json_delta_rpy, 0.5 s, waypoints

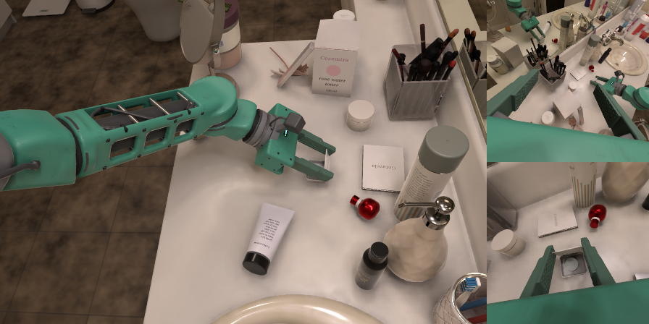R 451 56 35, 82 -11 -56, -14 -99 0, 46. L 487 332 328, 47 -67 -57, -84 -54 -5, 104. Base. Camera 385 -345 642, -13 55 -82, 99 6 -11

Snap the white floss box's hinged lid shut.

{"right": {"position": {"x": 0.0, "y": -0.2, "z": -1.3}, "rotation": {"roll": -0.2, "pitch": -1.8, "yaw": 0.0}, "grip": 0.50}, "left": {"position": {"x": -0.1, "y": 0.2, "z": 0.0}}, "base": {"forward": -0.3, "left": -0.1, "turn_left": 0.0}}
